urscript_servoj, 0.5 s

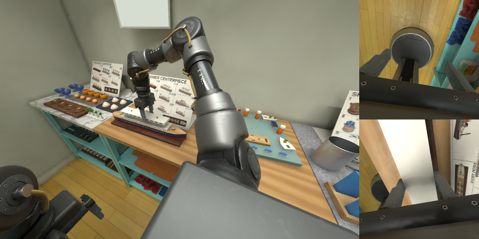R joints -38 137 19 92 -58 34 124, 510 -504 112, 0 0 -100, 5 -100 0, 58. L joints 124 -3 -91 123 -67 26 -138, 316 -21 127, 0 0 -100, 0 -100 0, 110. Torso joints 597. Base. Head -63 35. Camera 90 -79 490, 37 -73 -58, -89 -45 0
servoj([-0.6657, 2.3980, 0.3294, 1.6127, -1.0181, 0.5951, 2.1593]) # right
rq_move(122) # right
servoj([2.1676, -0.0586, -1.5965, 2.1503, -1.1676, 0.4555, -2.4158]) # left
rq_move(0) # left
set_torso([0.597])
set_base([0.000, 0.000, 0.0000])
set_head([-1.0989, 0.6187])

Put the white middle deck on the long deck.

servoj([-0.6855, 2.3858, 0.3334, 1.6237, -1.0022, 0.5692, 2.1708]) # right
rq_move(147) # right
set_base([0.000, 0.000, 0.0003])
